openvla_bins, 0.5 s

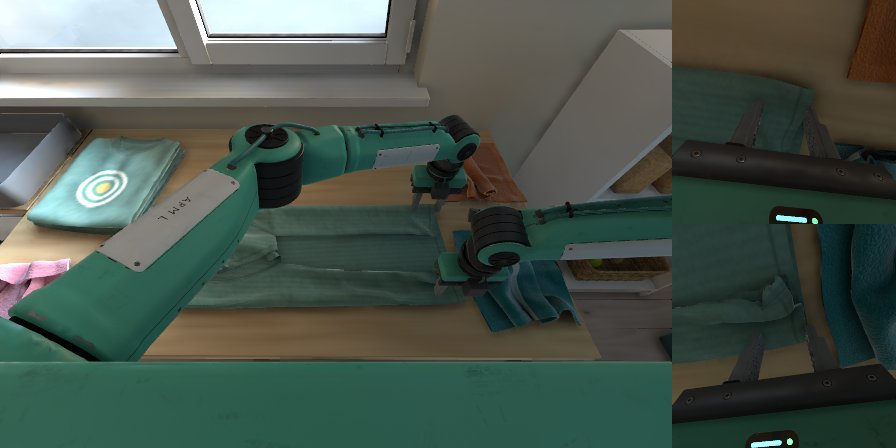R 246 138 600, 0 58 82, 100 0 0, 48. L 231 -46 729, -1 58 81, 100 3 -1, 48. Base. Head 0 54. Camera 1356, 0 -58 -81

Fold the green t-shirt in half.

128 132 134 128 128 128 111 128 132 133 128 128 128 111 128 128 128 128 128
